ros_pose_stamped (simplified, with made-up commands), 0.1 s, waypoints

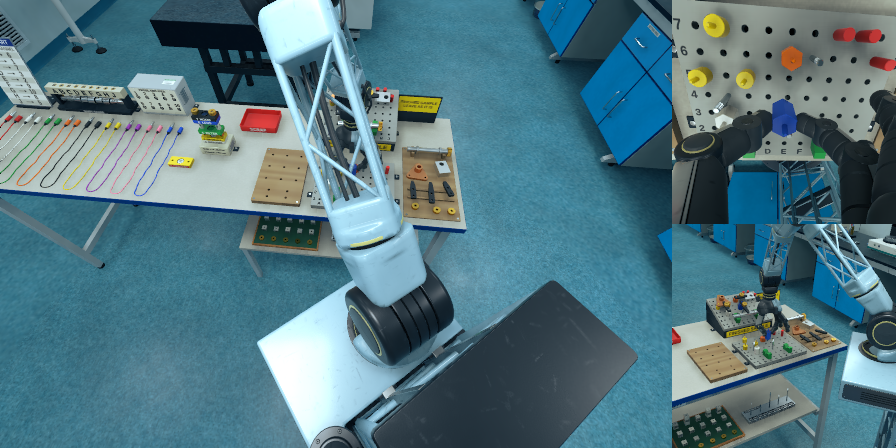R 569 -288 103, -3 -4 -100, -63 -77 5, 19, tips 0 -22 175, 30 95 176, 0 20 178, -30 95 176. Camera -3 165 876, 44 -29 -85, -55 -83 0
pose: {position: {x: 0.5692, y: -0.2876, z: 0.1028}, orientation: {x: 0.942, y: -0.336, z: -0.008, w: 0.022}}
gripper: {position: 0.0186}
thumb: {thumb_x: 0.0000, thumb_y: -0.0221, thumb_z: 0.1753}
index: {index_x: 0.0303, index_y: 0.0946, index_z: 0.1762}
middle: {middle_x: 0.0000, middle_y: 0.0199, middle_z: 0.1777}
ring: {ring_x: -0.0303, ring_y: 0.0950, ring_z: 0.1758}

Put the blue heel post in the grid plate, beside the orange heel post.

pose: {position: {x: 0.5631, y: -0.2922, z: 0.0864}, orientation: {x: 0.943, y: -0.332, z: -0.011, w: 0.025}}
gripper: {position: 0.0042}
thumb: {thumb_x: 0.0000, thumb_y: -0.0038, thumb_z: 0.1674}
index: {index_x: 0.0303, index_y: 0.0941, index_z: 0.1764}
middle: {middle_x: 0.0000, middle_y: -0.0083, middle_z: 0.1648}
ring: {ring_x: -0.0303, ring_y: 0.0944, ring_z: 0.1762}
